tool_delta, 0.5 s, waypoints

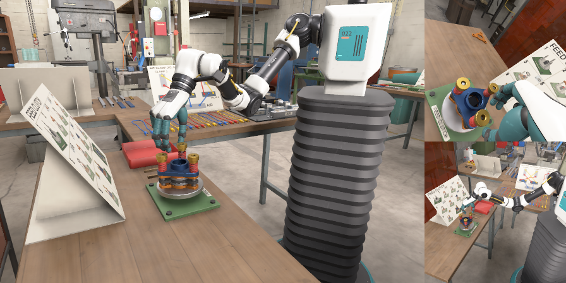R -101 241 681, 0 100 0, -55 1 -83, 41, tips 16 18 125, 24 74 125, 7 73 125, -10 40 66, -21 39 59. Base. Camera 373, 0 33 95, 100 -1 0

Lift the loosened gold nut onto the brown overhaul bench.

R520487501500500500498t499502500i500500500m500500500r500500500l500500500 B500500500
